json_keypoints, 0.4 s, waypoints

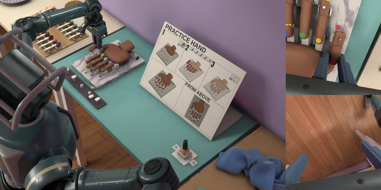R 58 -589 950, 0 0 -100, 0 100 0, 110. L 425 545 857, -1 1 -100, -26 97 1, 19. Base. Camera 32 -912 2045, 27 65 -72, 91 -41 -3
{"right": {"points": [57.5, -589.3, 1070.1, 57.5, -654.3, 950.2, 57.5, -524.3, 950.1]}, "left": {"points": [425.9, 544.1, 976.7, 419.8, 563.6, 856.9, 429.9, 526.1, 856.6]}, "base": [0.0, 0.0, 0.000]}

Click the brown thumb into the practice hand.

{"right": {"points": [57.5, -589.4, 1070.0, 57.5, -654.4, 950.0, 57.5, -524.4, 950.0]}, "left": {"points": [428.7, 544.2, 972.0, 423.5, 559.3, 852.1, 431.2, 531.1, 851.8]}, "base": [-0.2, 0.2, 0.000]}
